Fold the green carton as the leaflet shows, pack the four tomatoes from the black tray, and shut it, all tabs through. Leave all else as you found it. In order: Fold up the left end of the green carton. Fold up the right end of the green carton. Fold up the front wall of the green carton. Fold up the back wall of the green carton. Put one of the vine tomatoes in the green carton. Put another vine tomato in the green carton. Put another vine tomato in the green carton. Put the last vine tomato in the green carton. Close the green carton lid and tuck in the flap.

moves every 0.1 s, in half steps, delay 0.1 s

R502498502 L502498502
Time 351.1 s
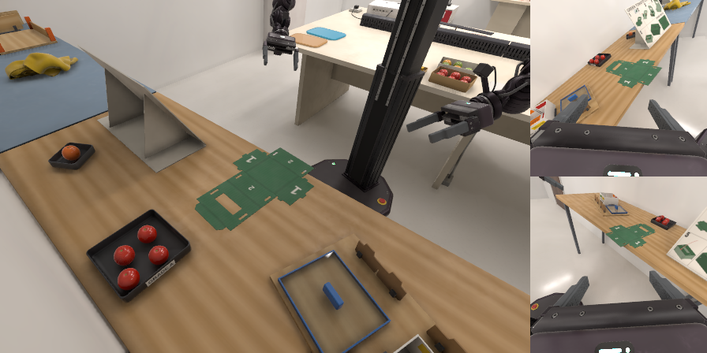C544 R522605509499550413403479489110e546512614 L596594382410542492510539592110e684494398

B502500502
B508501508
R500500500 B515502516
B523503524
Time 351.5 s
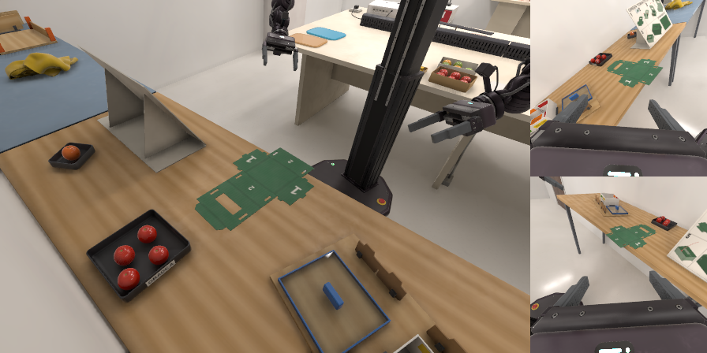C544 R521605504501549413403479487110e541512610 L598594380410542490508539592110e684494398

B530504532
B536505538
B541506544
B546507549
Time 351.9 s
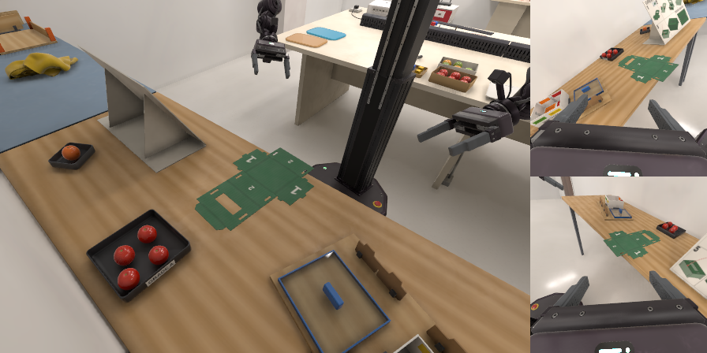C544 R511605481511550414405479476110e519512589 L601594367412543480497539592110e686494394

L502500500 B550508553
B553509555
B554509557
B555509559
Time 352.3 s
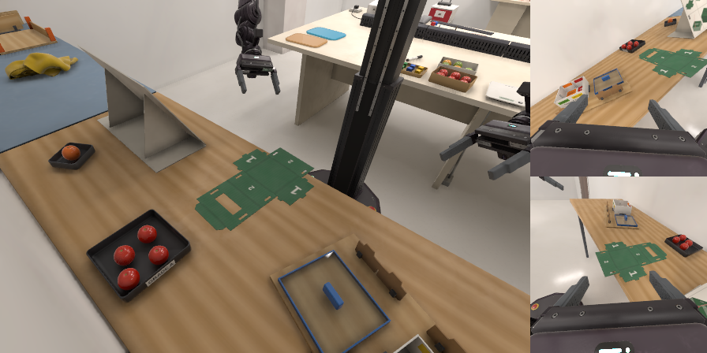C544 R502605450524550417410480462110e498512563 L609594350416543467484539591110e689494391

B554509559
B553509557
B551508554
B547507550
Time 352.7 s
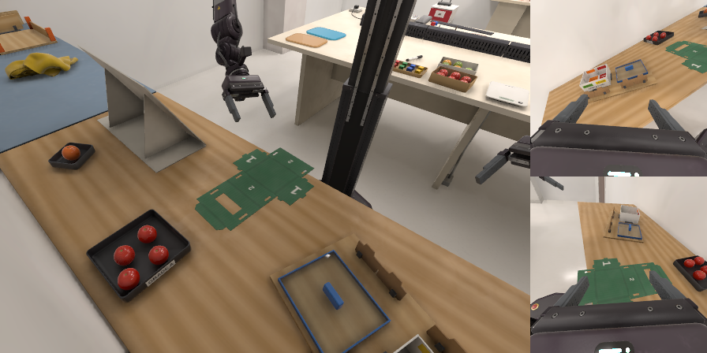C544 R499605407540550423419480445110e470512511 L624594330424543451466539586110e694494386

B542507545
B538506540
B532504534
B525503527
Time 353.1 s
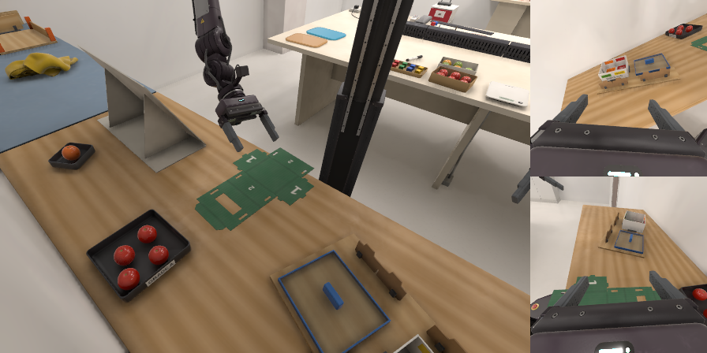C544 R502605380550550429427480435110e459512480 L635594319431543442455538581110e697494384

B518502519
B510501511
hold
hold
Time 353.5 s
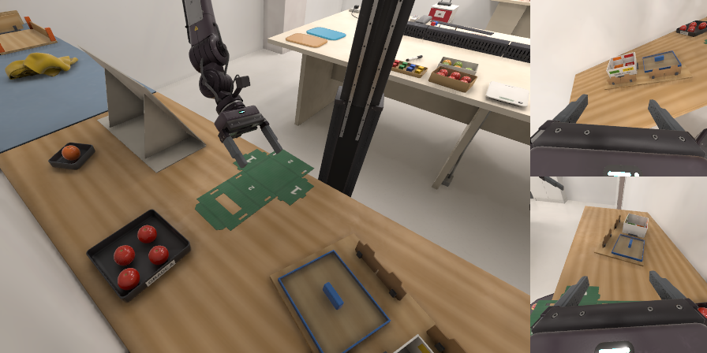C544 R503605371552550431430480432110e457512470 L638594316433543439452538579110e698494383

hold
hold
hold
hold
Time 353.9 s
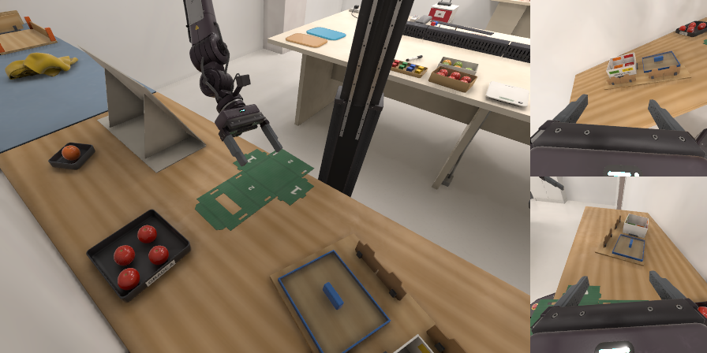C544 R503605373552550431430479432110e457512470 L638594317433542439452539579110e698494383

hold
hold
hold
R503498512502502500460 L478506516506494503460
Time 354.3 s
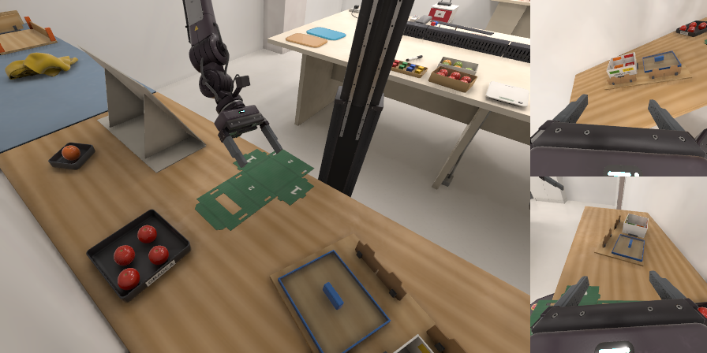C544 R503605372552550431430479432110e457512470 L638594317433542439452539579110e698494383

R504496521504506500460 L457514528514488503460
R503496526504508500460 L442518534518484504460
R505498529504510500460 L432520537520484504500
R505498531506512501460 L421520540521486506500
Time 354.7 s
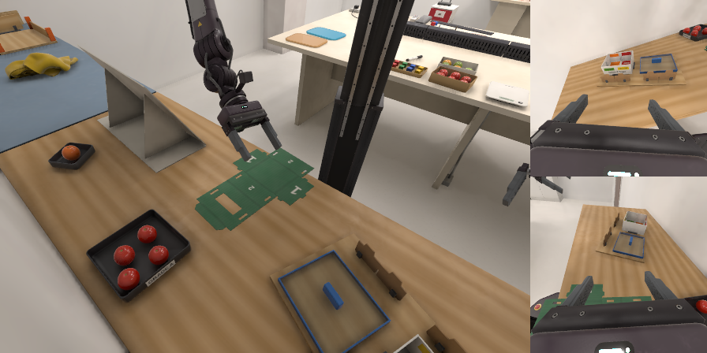C544 R504605377548552429426481436079e456508472 L626598324439548438443527577096e698498384

R505496533508514499460 L413520545523490506460
R504496537508514499460 L406520551526492505460
R504496537508516499460 L398518554526494503460
R502494538508518499464 L391516559526498501460
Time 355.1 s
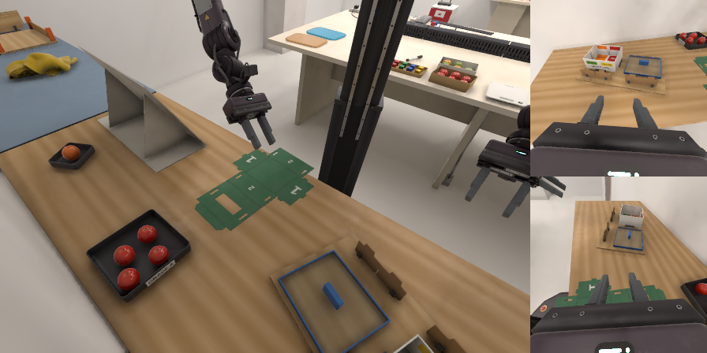C544 R505604384540557428419486443021e455503474 L605603334441557443436510577038e696508387

R502494540510520499500 L387512563526504501462
R500494540510522497500 L383506566522508500500
R498492542510524497500 L382502568520512498500
R499492544510524497500 L384496568519516496500
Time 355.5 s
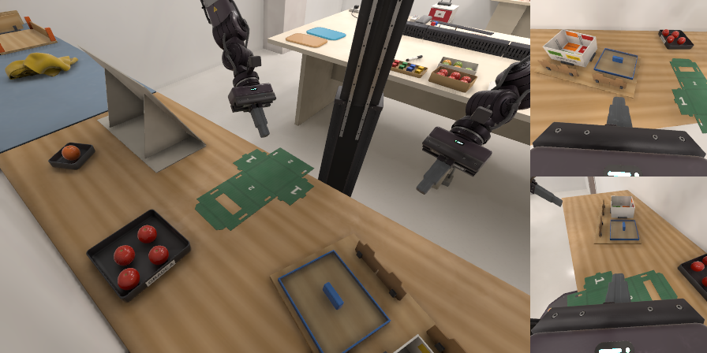C544 R505602394529562427410492457000e454497474 L579605348439566457441496580000e689524390

R498492542510526497500 L388492569515518495500
R496492542512526497500 L392490569511520495500
R496492542512526497500 L398488568507522495500
R496492542512526497500 L407484565503524492500
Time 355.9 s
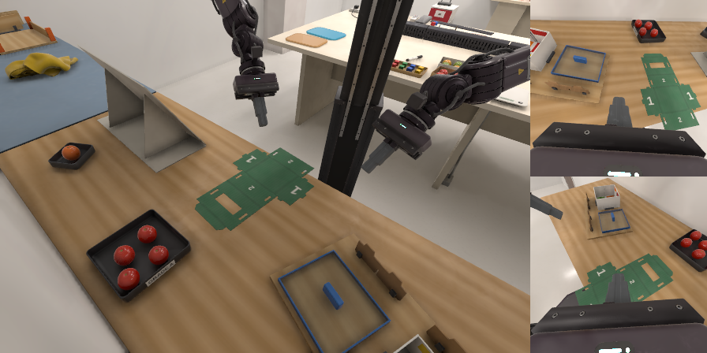C544 R503601402518567428404496473000e453494474 L557604362436572471451492587000e679536390

R494492540512526499500 L415484562501524492500
R496492536510524499500 L426484557499522494500
R497492534510524499500 L434484552495522493500
R495492532510522499500 L445484545493520493500
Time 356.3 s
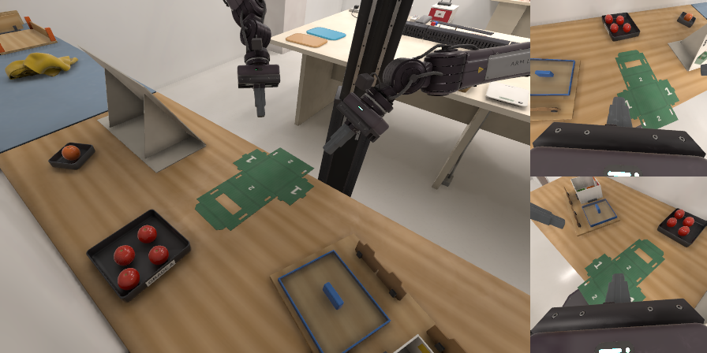C544 R502599410505573432400500492000e453492474 L538600375437575482467495594000e665546388

R497494528508518499500 L456488538492516495500e452522499
R500496516504510500500 L475492524496510498500
hold
L502498500
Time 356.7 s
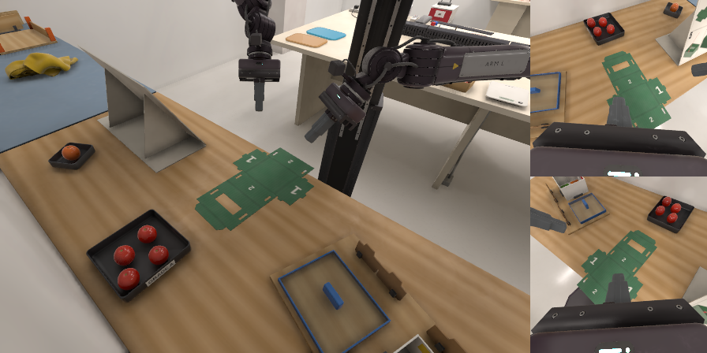C544 R501598415499577436400500503000e453491474 L530598381438577485477500597000e655551388

hold
hold
hold
L504500502
R504498502
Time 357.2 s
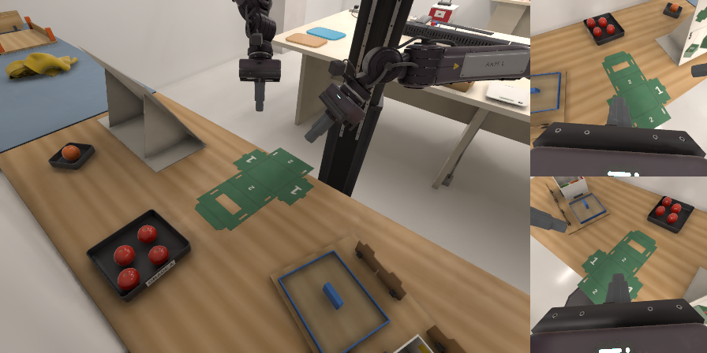C544 R501598414499577436400500502000e453491474 L530598381438577485477500597000e655551388

hold
hold
hold
R502502500 L504502502
R502514500e500516500 L504514502e500516500
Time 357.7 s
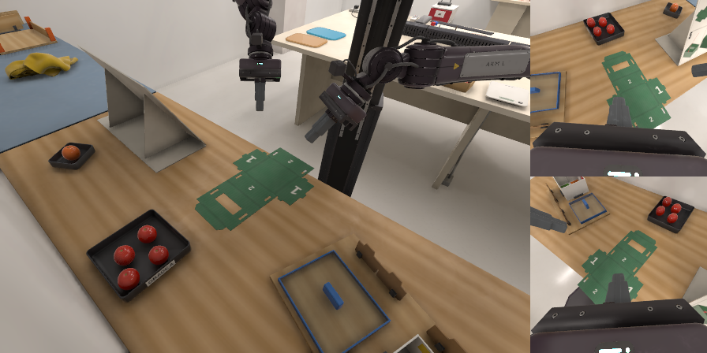C544 R501598415499577436400500502000e453491474 L530598381438577485477500597000e655551388

R502530500e500532500 L502530500e498534500
R504542502e500544500 L502542500e498542500
R502550500e504550504 L502550500e498542500
R502548500e502548504 L502548502e498542500
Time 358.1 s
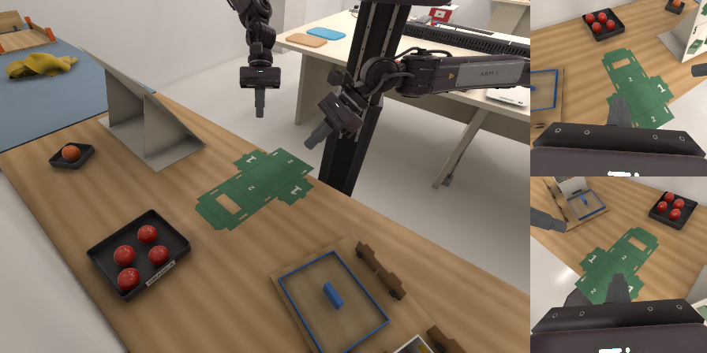C544 R501605415499577436400500502000e453498475 L530605381438577485476500597000e655557388

R504542504e500542500 L502540502e498542500
R502538500e500540498 L502538502e500542500
R502538500e500540498 L504540500e500542500
R502536500e498538498 L502536500e500542500
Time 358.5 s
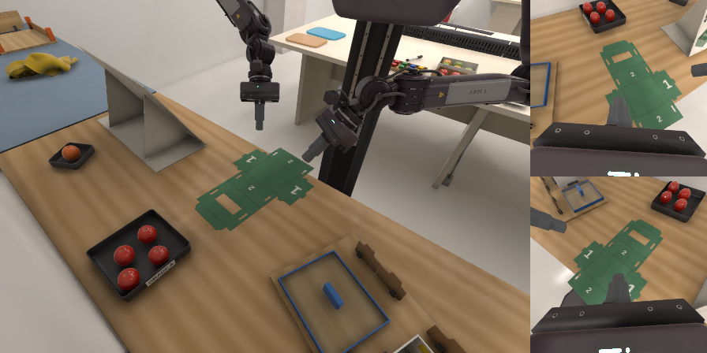C544 R501616414499577436400500502000e453510475 L530616381438577485477500597000e655569388

R504524502e497528494 L502524500e500538500
Re497512494 L502508502e500520500
hold
R502500500
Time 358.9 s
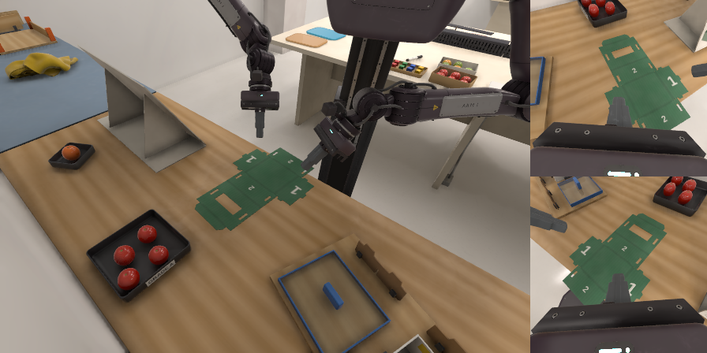C544 R501621415499577436400500502000e453514474 L530621381437577485477500597000e655574388

hold
hold
R512514497500504500500 L505512494496492500500e495498485
R525532495500510500500 L505526488494484497500e491494471
